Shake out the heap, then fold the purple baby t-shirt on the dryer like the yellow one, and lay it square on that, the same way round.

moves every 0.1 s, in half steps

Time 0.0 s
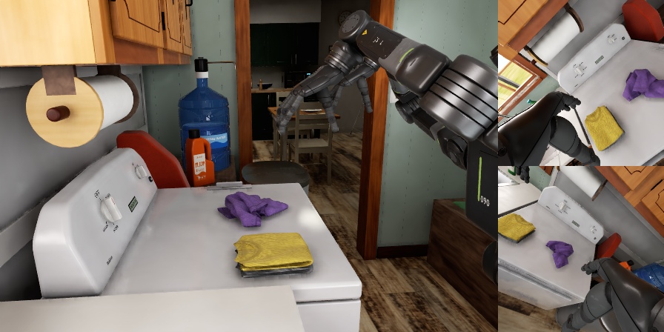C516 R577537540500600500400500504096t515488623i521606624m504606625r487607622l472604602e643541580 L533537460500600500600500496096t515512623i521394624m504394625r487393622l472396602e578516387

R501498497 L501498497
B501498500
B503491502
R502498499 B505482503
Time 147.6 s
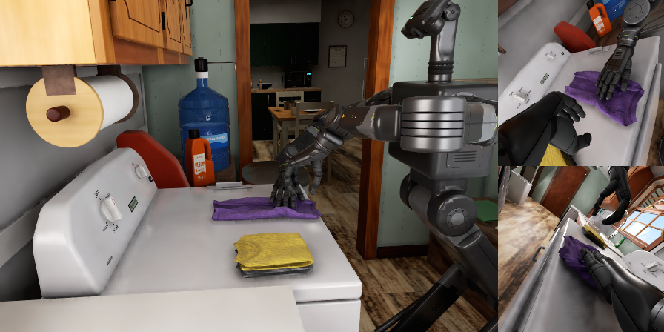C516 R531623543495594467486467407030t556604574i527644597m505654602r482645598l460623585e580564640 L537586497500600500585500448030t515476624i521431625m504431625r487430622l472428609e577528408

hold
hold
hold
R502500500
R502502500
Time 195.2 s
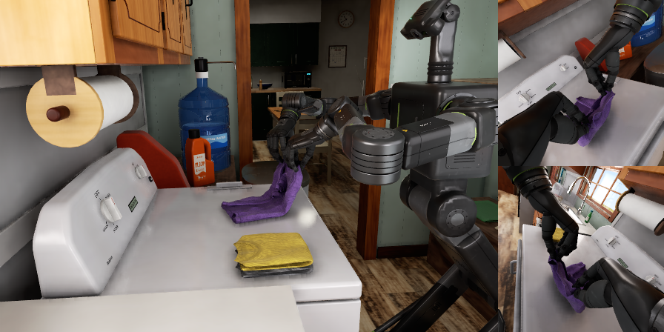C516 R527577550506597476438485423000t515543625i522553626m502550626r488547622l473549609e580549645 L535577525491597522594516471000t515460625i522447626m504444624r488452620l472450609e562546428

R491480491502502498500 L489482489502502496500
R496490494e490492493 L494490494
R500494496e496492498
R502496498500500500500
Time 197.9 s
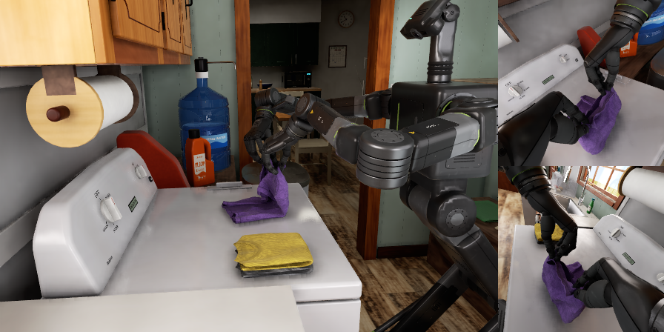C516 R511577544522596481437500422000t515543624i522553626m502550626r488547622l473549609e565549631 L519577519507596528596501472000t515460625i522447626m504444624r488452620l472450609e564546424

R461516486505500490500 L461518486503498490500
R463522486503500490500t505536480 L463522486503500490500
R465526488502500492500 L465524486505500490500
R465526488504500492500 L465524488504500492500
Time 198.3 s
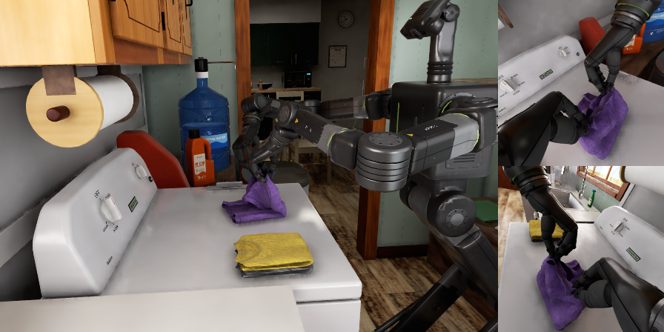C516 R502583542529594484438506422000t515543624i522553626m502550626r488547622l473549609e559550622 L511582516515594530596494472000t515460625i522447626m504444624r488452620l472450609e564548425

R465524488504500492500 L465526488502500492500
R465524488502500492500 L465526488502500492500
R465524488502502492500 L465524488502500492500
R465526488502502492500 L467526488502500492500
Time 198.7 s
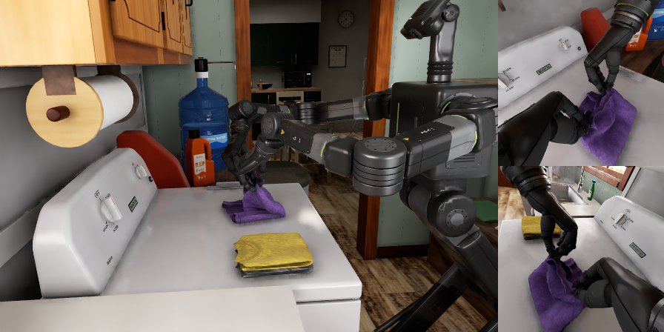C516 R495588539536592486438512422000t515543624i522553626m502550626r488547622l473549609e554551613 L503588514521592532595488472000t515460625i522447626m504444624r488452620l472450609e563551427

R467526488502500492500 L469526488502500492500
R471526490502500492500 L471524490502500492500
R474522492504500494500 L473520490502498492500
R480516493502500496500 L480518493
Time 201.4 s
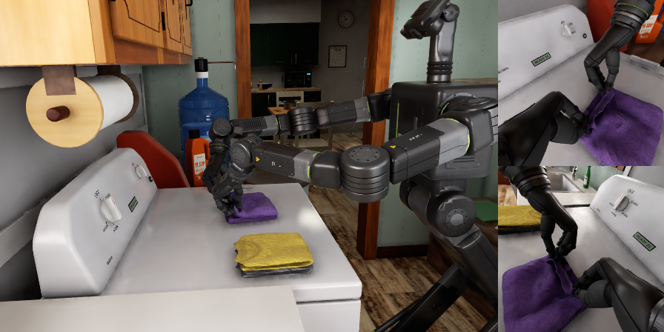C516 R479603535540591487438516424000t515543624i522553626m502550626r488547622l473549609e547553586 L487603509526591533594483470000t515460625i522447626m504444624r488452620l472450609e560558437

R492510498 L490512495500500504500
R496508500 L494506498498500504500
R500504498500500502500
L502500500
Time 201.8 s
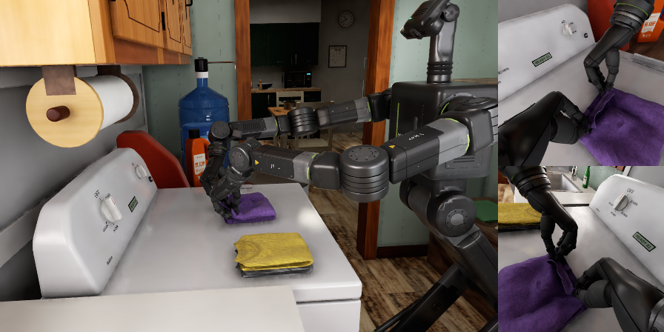C516 R478605534539591486437515424000t515543624i522553626m502550626r488547622l473549609e546553583 L486604509525591532594485470000t515460625i522447626m504444624r488452620l472450609e560558438

hold
R504496502
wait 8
Rt504533482i497479490m503490494r500501500l499501500 Lt504465482i497523489l500499500
R504496500498502502500t502517491i498491495m502498497r500504500l498507501 L500498500500502502500t502481491i498509496m500500499r500494501l499494501
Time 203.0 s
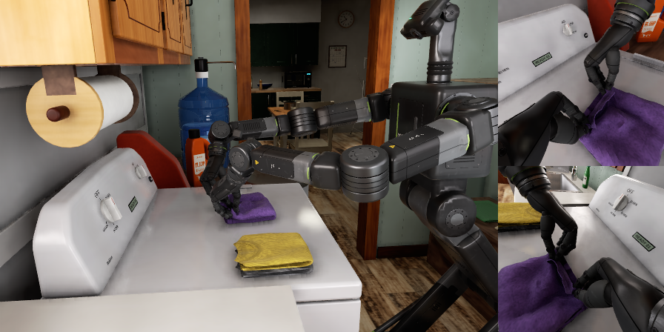C516 R478605534539591487437515424000t515543624i522553626m502550626r488547622l472549609e546553584 L486604509524591532594485470000t515460625i522447626m504444624r488452620l472450609e560558438

R504498500498502506500t501496498i499505498m502509499r499513501l500511500 L500498500500502506500t500501498i499495499m500495501r500491501l500489501
R504500502498502506500t500486500i500513500m502514501r500513500l499514500 L500500500500502506500t500511500i500492499m500493502r500487501l500486500
R502498500498502508500t500484501i499510499m502513500r501507499l501511500 L500500500498502506500t500513501i500488499m500494502r500490501l501492499
R502498498498502508500i500506500m501507500r500507499l501507499e503502522 L498498502498502508500i500491500m500496501r500492501l501494499
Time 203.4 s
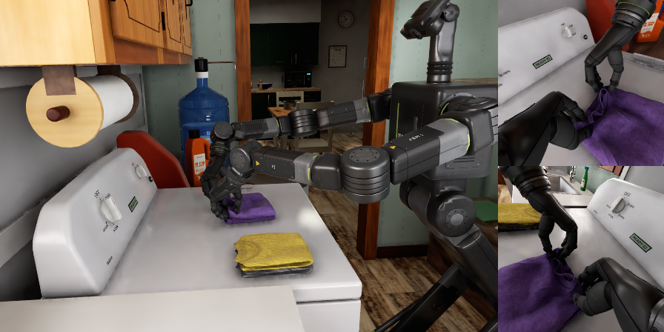C516 R478605534534593484436511424016t515532624i521564625m504563626r488560622l471564610e547555589 L485605508522593531594489469015t515468624i521439625m504437626r488439621l472436609e560558437

R504500500498502508500t500496501m500502500r500505500 L498498502498502508500t500503500i500497500m500499500
R504498500498502506500t500500501i500499500m500499500 L500500500498502508500
R502498500500502506500t500501500
R502498498500502504500 L502498500500502504500
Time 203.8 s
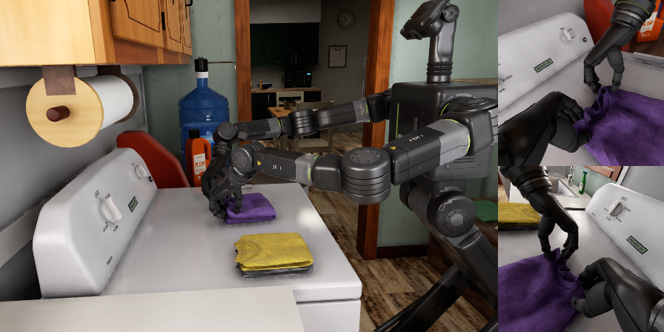C516 R477605534530594483434507425021t515529625i521564625m504564625r488564621l473567609e548555594 L484605509517594529594493468020t515471624i521436625m504435626r488435622l473433609e560558436

hold
hold
hold
L502498498
R500498500500500504500 L498498498500500504500
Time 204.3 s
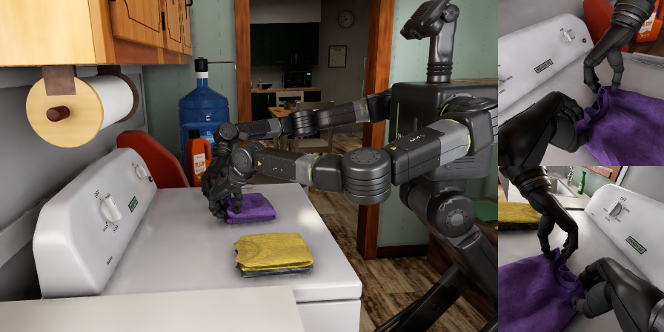C516 R477605534529594483434506425020t515529624i521564625m504564625r488564621l473567609e548556594 L484605508516594529594494467020t515471624i521436625m504435626r488435622l473433609e560559436

R498498500497500510500 L496498498498500508500
R494498498495502514500 L492498500495502514500
R490498497495502518500 L488498497495502518500
R488498497495502520500 L486498495495502520500
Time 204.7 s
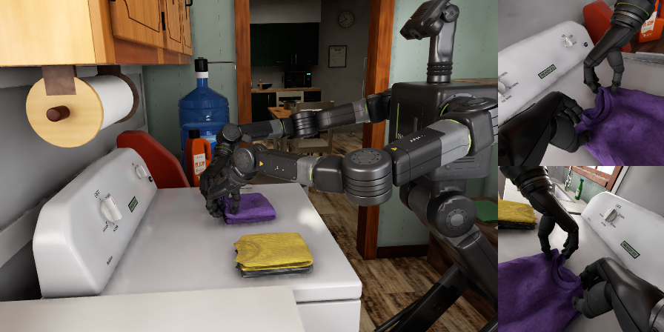C516 R475606533518596480433497426020t515529624i521564625m504564625r488564621l473567609e549557597 L481605508506596526594503466020t515471624i521436625m504435626r488435622l473433609e561559436

R484498497495502522500 L482498495495502522500
R480496497495502520500 L480498495495500522500
R478496497497500520500 L478498493497500520500
R480496495497500518500 L481496491497500516500
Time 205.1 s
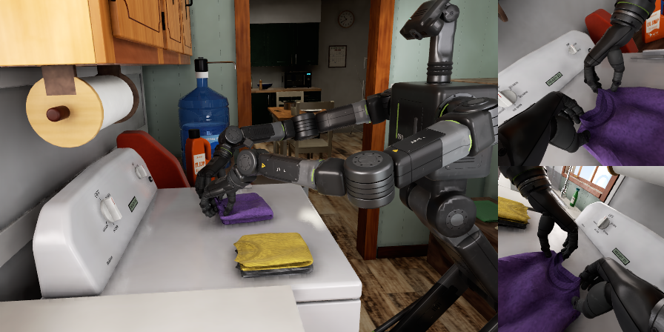C516 R469605533504597476434485427020t515529624i521564625m504564625r488564621l473567609e551560599 L476605506492597523592516465020t515471624i521436625m504435626r488435622l473433609e561560435

R482494497497500516500 L483494491497500516500
R484490501497500512500 L486488493497500514500
R488484501497500510500 L490482493497500510500
R492476502498500508500 L492476494498500508500
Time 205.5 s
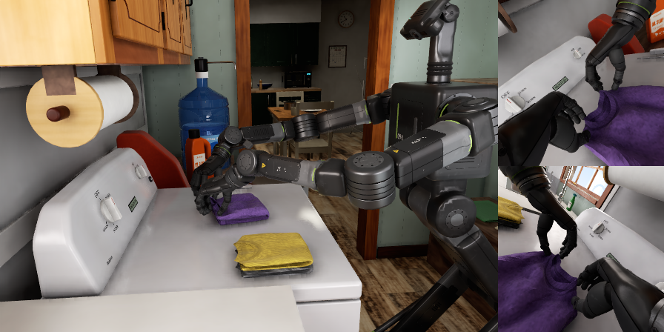C516 R466603532496597474435478427020t515529624i521564625m504564625r488564621l473567609e551561599 L472603505484596521591523465020t515471624i521436625m504435626r488435622l473433609e562560434

R494474504498500506500 L496474494498500506500e498484496
R498476502498500504500 L498478494500500504500
R500482502500500504500 L500482496500500504500
R502490500
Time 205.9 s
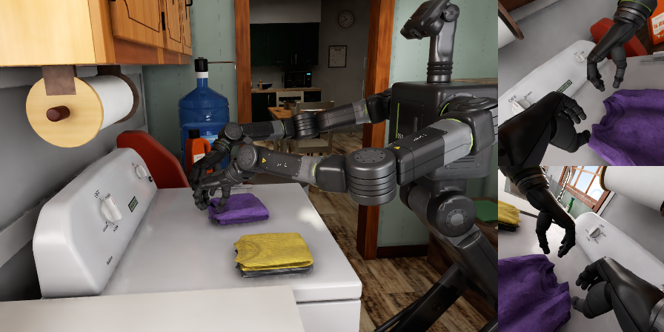C516 R464599533493596474436475427020t515529624i521564625m504564625r488564621l473567609e551559600 L471599504481596520590525465020t515471624i521436625m504435626r488435622l473433609e562558433

R502494500
L502496500
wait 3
R504498498
hold
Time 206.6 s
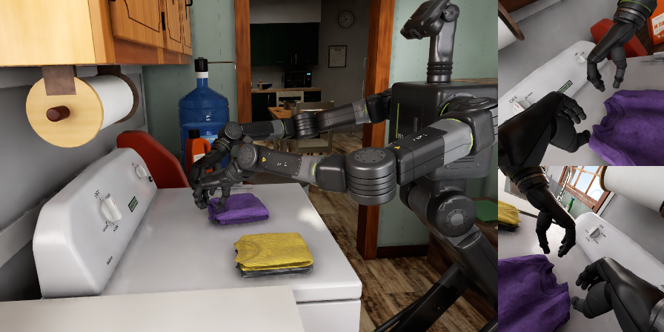C516 R464599533493596474436475427020t515529624i521564625m504564625r488564621l473567609e551559600 L471599504481596520590525465020t515471624i521436625m504435626r488435622l473433609e562558433

hold
R502498500
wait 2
R504494500500496502500t500494500i500507500m500506500r500507500l500506500 L506494500498502500500t500506500i500494500m500494499r500494500l500494500
R508490504502492502500 L512490501496506500500l500493500
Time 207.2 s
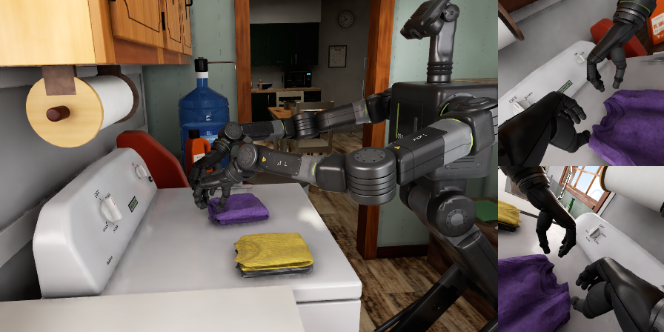C516 R464599533493596474437475427023t515528624i521566625m504566625r488566622l473569609e551559600 L471599504481596520590525464023t515472624i521434625m504434625r488433622l473432609e562557433

R512486507504486502500m500505500 L516486499496512502500t500505500i500495500m500495500
R513482509506482504500 L520484499494514502500
R517484509506478506500 L524484499492516502500
R519484511506476506500 L526486500492518502500
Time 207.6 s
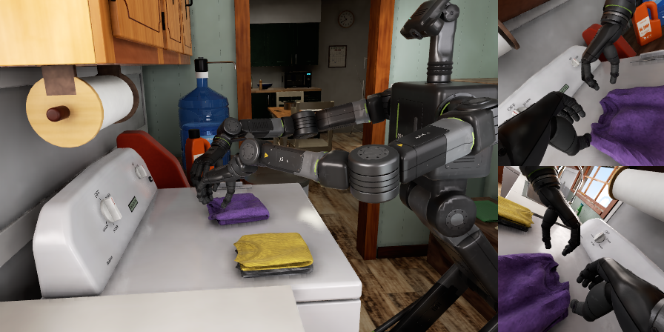C516 R467596535493597476447476418033t515523624i521571625m504571625r488571621l473573609e551558601 L475596504482597517586524454032t515477624i521429625m504429625r488429622l473426609e562555430

R521488513506474504500 L526488502492520502500
R519490513508474504500 L526492502492520500500
R521494511506474504500 L526494500492520500500
R521496511504476504500 L526498500494520502500
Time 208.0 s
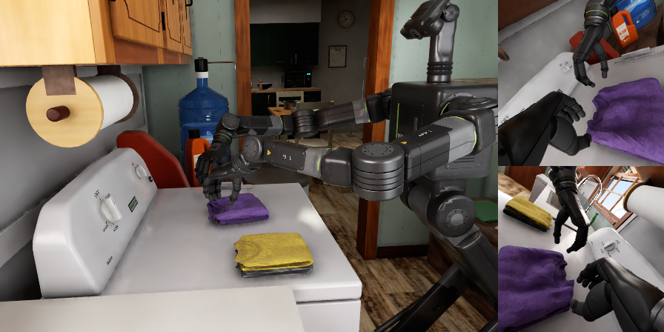C516 R471595537493598479465478409033t515523624i521571625m504571625r488571621l473573609e550557601 L480595504484598514578521441033t515477624i521429625m504429625r488429622l473426609e563553428

R523500513504476502500 L528500500498524502500
R523504513502474500500 L528504502500526500500
R523508511500472500500 L526508502500526500500
R525512512500474500500 L526512502500526500500
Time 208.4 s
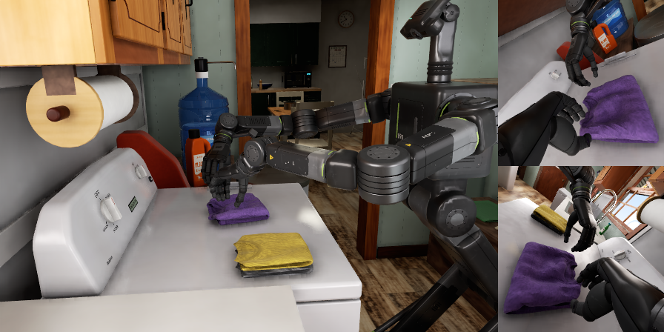C516 R475596540496598479483479404033t515523624i521571625m504571625r488571621l473573609e550557600 L486596504485598515565521427033t515477624i521429625m504429625r488429622l473426609e565555425

R523514511500476500500 L526514502500524500500
R521514511500478498500 L524516503500522498500
R520512507500482498500e495494488 L518512503500518500500
R516510505500488500500e496494494 L514508501500512500500e500504502
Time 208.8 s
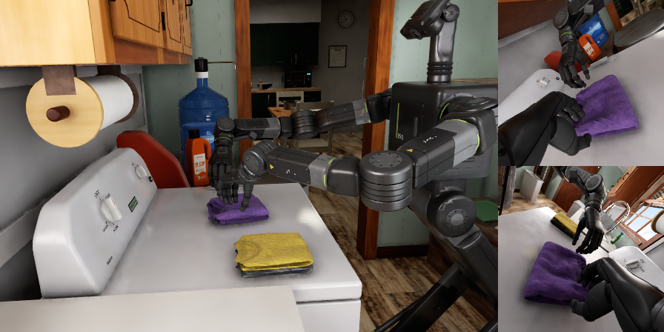C516 R479599542500598479499479402033t515523624i521571625m504571625r488571621l473573609e550558598 L490599504488598518553521418033t515477624i521429625m504429625r488429622l473426609e566558425

Re498498496 L510504501500506500500e500498500
hold
hold
hold
R502502502t500501500i500499500m500499500r500498500l500499500 L500502500r500501500l500502500
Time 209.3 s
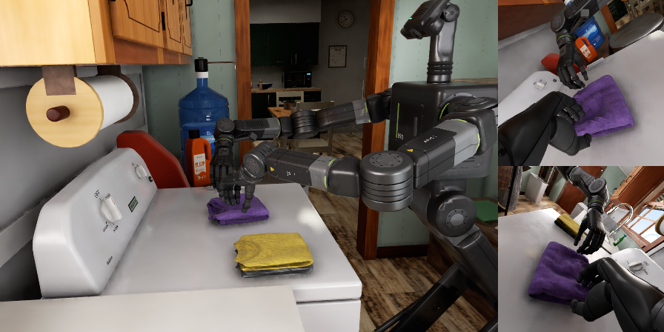C516 R480600542500598479501479402033t515523624i521571625m504571625r488571621l473573609e550557598 L491600505489598518551521416033t515477624i521429625m504429625r488429622l473426609e566558425

R500506502498500500500t501504500 L498508500502500500500t501495500i500502500m500501500
R498512502496500500500t501508499i500497500m500498500r500499500 L498514502504500502500t500499500
R498518502494500500500t500501500i500501500m500499500 L496518502506500504500t500496500i500502500m500502500
R502522502494500500500t500497500i500500501 L498522502506500504500t500501500i500501500m500501500
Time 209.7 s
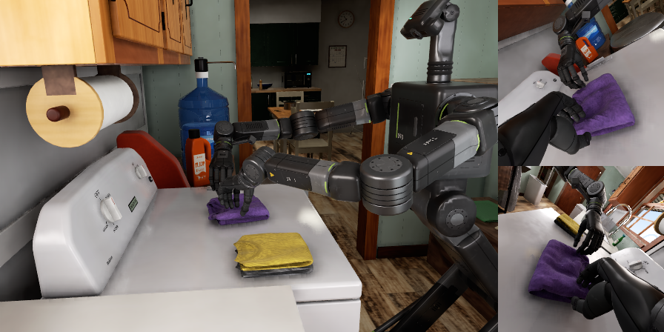C516 R479603543501597476501476403026t515528624i521569625m504569625r488570621l472572609e550559596 L490603505487597520550524417028t515474624i521431625m504430625r488430622l473428609e567560425

R502524502494500500500 L500526500504500502500i500499500
R502522500i500499500 L502524500504500502500t500502500i500499500
R504520500498500502500 L502520500
R504516500498500502500 L502516500502500502500
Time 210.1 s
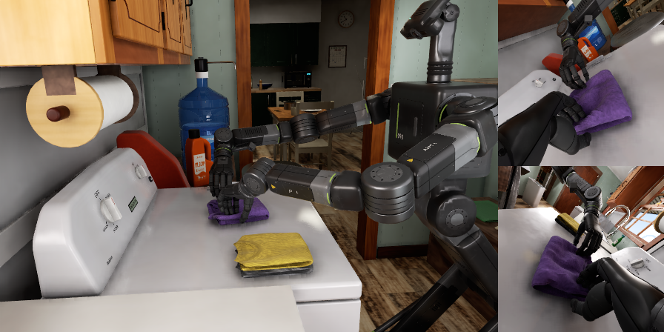C516 R479608543500596473501473404030t515524624i521569625m504569625r488570621l472572609e550561594 L490608505486596523550527418029t515475624i521431625m504431625r488430622l473428609e568564426

R502512502498500500500 L504510500
R502504500 L502504500
hold
hold
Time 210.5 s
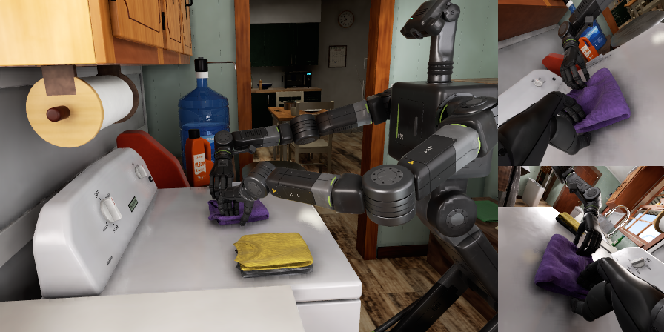C516 R479610543501596473501473404030t515525624i521569625m504569625r488570621l472572609e550561593 L490610505486596524550528418029t515475624i521430625m504431625r488430622l473428609e568565426

hold
R504500498496500500500t500501500i500498500m500498500r500497500l500497500 L502502502504500502500t500499500i500503500m500503500r500503500l500503500
R504500496490500499500t500504500i500495500m500495500r500495500l500495500 L500502504508500504500t500496500i500505500m500505500r500505500l500505500
R502502494488500499500r500495500l500495500 L500502504510500507500i500505500m500505500r500505500l500505500
R502502494488500501500i500495500m500495500r500495500l500495500 L500502504510500507500i500505500m500505500r500505500l500505500
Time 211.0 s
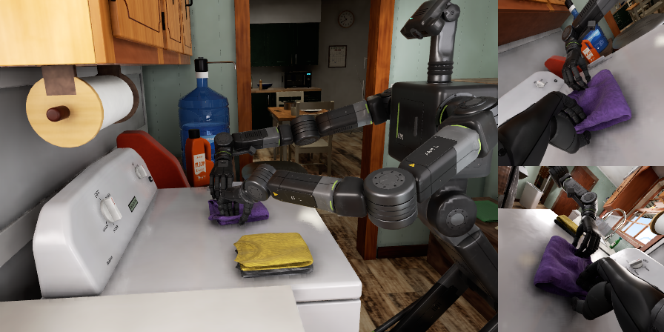C516 R479610542501595467501467405022t516528624i521565625m504565625r488565621l472567609e550562592 L489610506483595528549533419021t515471624i521435625m504435625r488434622l472433609e570568426

R502502494490500501500t499502501i500496500 L500502504510500505500t500498501m500503500
R504502496490500499500 L500502504508500504500t500498501
Rt499500501i500499500 L500502504506500504500t500496499i500504499m500502499r500504500l500503500
R502502498t501510497i500493498m500496499r500494500l500494500 Lt501484495i500511497m500506498r500507500l500507500
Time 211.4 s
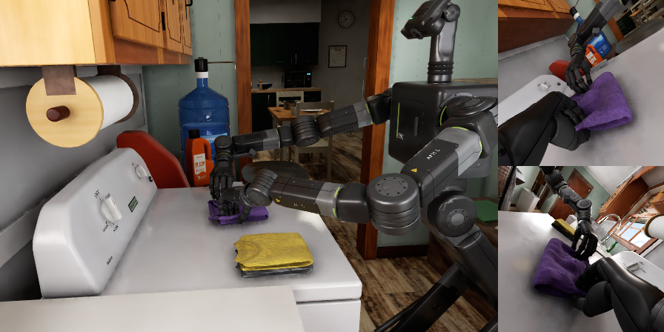C516 R479610541501592462501462408015t515532624i521562625m504562625r488562621l472564609e550563591 L489610506480592533548539421014t516468624i521439625m504439625r488438622l472437609e571570426

Rt502519493i500488496m500493498r500493500l500493500 Lt502481493i499513496m500507498r500507500
Rt502516494 Lt501489496i499507498m500504499
Rt500505498i500496499m500498499r500497500l500497500 Lt500496499i500505499r500503500l500502500
Rt500501500i499498500m500499500r500498500 Lt500498500i500504499m501502500l500502500
